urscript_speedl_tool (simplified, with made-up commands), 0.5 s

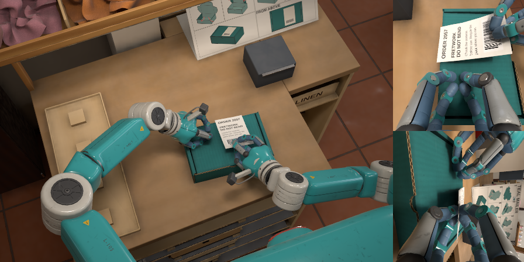R 83 1068 500, -47 45 76, 56 -51 65, 3, tips 0 -8 123, 9 0 122, 0 9 122, -8 0 123. L -5 1089 540, 62 77 16, 70 -45 -55, 10, tips 0 13 123, 14 0 123, 0 -10 121, -10 0 121. Base. Camera 1168, -2 89 45, 100 2 0

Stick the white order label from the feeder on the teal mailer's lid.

right: speedl(in_tool([-0.001, -0.012, -0.019, 0.03, 0.02, -0.02]), a=5)
right: rq_move(255)
right: set_thumb([0.000, 0.000, 0.000])
right: set_index([0.000, 0.000, 0.000])
right: set_middle([0.000, 0.000, 0.000])
right: set_ring([0.000, 0.000, 0.000])
left: speedl(in_tool([0.023, 0.021, -0.019, 0.00, 0.00, 0.00]), a=5)
left: rq_move(213)
left: set_thumb([0.000, 0.000, 0.000])
left: set_index([0.000, 0.000, 0.000])
left: set_middle([0.000, -0.006, 0.003])
left: set_ring([-0.001, 0.000, 0.000])
set_base([0.000, 0.000, 0.000])
